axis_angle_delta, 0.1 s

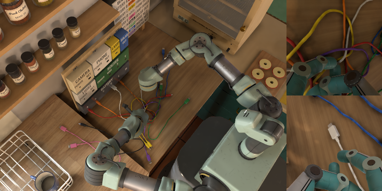R 594 -200 57, 35 -53 -77, -43 64 -64, 20, tips 0 28 99, 12 7 147, -12 6 147. L 485 -16 16, 24 -59 -77, 30 -71 64, 11, tips 0 -28 102, 6 -1 145, -6 -1 145. Base. Camera 148 435 1333, 27 -36 -89, -77 -64 2

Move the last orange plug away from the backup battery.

right position: 0.3 1.0 0.8; rotation: 0.00 -0.11 0.99 4.0; gripper: 2.1; thumb: 0.0 0.0 0.1; index: 0.0 0.0 0.0; middle: 0.0 0.0 0.0
left position: 0.0 0.0 -0.2; rotation: 0.30 0.90 0.32 0.1; gripper: 0.9; thumb: 0.0 0.0 -0.3; index: -0.2 -0.1 0.0; middle: 0.1 -0.1 0.0
